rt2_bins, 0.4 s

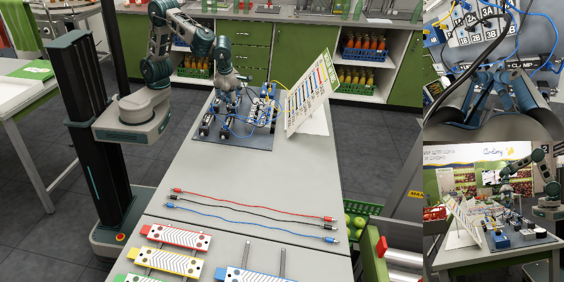R 456 95 986, 10 35 -93, -85 -45 -26, 5, tips 0 -12 158, 13 0 157, 0 12 158, -12 0 158. Base. Camera 572 -1043 1584, -14 80 -59, 99 17 -1

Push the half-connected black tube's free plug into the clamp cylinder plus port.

0 128 128 128 128 128 128 250 128 128 128 128 128 128 128 128 128 128 128 128 128 128 128
